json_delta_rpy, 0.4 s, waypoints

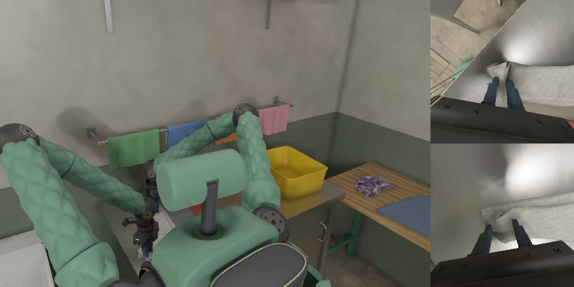R 761 -230 17, -1 1 -100, -99 12 1, 42. L 511 -56 16, 0 0 -100, 45 -89 1, 20. Base. Camera -437 406 948, 70 -59 -40, -64 -77 3

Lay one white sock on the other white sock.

{"right": {"position": {"x": 0.1, "y": 0.1, "z": -0.4}}, "left": {"position": {"x": 1.7, "y": -2.8, "z": -2.9}, "rotation": {"roll": 0.5, "pitch": 0.1, "yaw": 0.0}, "grip": 0.09}}
